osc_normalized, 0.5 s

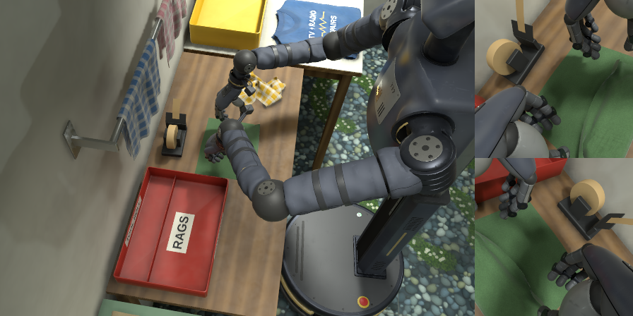R 495 -199 862, -35 2 -94, 88 36 -32, 36, tips 15 22 124, 21 72 125, 4 72 125, -13 73 122, -28 75 109. L 500 -43 862, -35 2 -94, -82 48 31, 30, tips 15 -24 124, 21 -69 125, 4 -69 126, -13 -70 122, -27 -72 110. Base. Camera 427 765 2099, 3 -54 -84, -99 -10 3

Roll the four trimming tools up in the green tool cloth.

[-0.073, 0.114, -0.012, -0.038, -0.109, -0.078, 0.05, -0.001, -0.037, 0.000, 0.000, 0.033, 0.000, 0.000, 0.033, 0.000, 0.000, 0.037, 0.000, -0.001, 0.032, 0.000, -0.029, 0.165, 0.080, -0.027, -0.142, -0.142, 0.39, 0.000, 0.000, 0.000, 0.000, 0.000, 0.000, 0.000, 0.007, 0.000, 0.000, 0.000, 0.000, 0.000, 0.000, 0.000, 0.000, 0.000, 0.000]
